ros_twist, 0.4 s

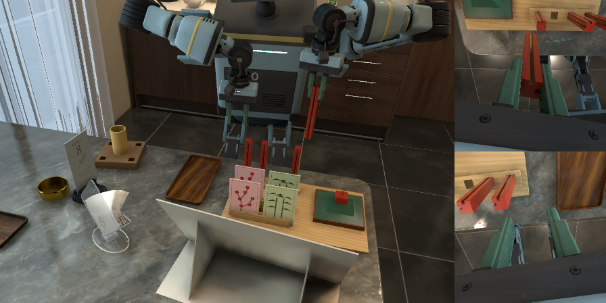R 366 -53 242, -1 -1 -100, 1 -100 1, 38. L 382 173 356, 0 -1 -100, -32 -95 1, 19. Base. Camera 1409 44 783, -84 -10 -53, -14 99 3

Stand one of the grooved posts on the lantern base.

right_twist: {linear: {x: -0.004, y: 0.101, z: -0.062}, angular: {x: 0.00, y: 0.01, z: -0.27}}
right_gripper: {position: 0.038}
left_twist: {linear: {x: -0.010, y: 0.125, z: -0.001}, angular: {x: 0.01, y: 0.00, z: -0.36}}
left_gripper: {position: 0.000}
cmd_vel: {linear: {x: 0.000, y: 0.000}, angular: {z: 0.000}}
